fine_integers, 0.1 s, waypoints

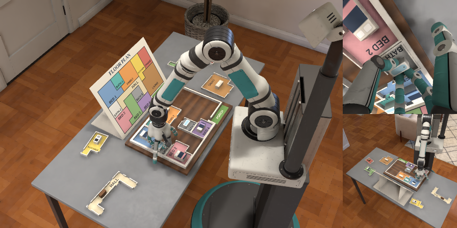R 472 4 47, -1 0 -100, 93 -36 -1, 17, tips 0 -18 147, 89 -29 145, 10 12 147, -10 12 147, -89 -29 145. Base. Camera 238 1097 1505, 11 -66 -75, -99 -17 0
47198,403,4695,-25864,-17732,133,1659,0,-1771,14695,8936,-2870,14543,973,1227,14699,-955,1222,14692,-8945,-2891,14465,0,0,0

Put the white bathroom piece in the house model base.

47142,418,4677,-25957,-17800,31,205,0,-714,14138,8930,-2860,14549,963,499,14378,-949,494,14375,-8933,-2885,14469,-28,-51,1
